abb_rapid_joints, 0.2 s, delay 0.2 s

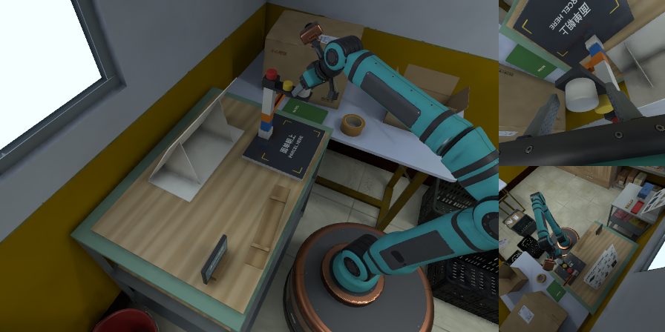R joints 32 -21 108 2 63 -2, 479 -258 315, 44 -25 -86, 51 86 2, 70. Base. Camera 297 618 959, 25 -58 -78, -90 -43 4
MoveAbsJ [32.4,-20.8,107.6,1.8,62.6,-1.6], vmax, fine, tool0;
g_MoveTo 70.4;
Set_base [0.0,0.0,0.0];

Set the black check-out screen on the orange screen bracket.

MoveAbsJ [28.3,-21.2,104.0,-1.8,71.1,6.1], vmax, fine, tool0;
Set_base [0.2,0.2,0.0];
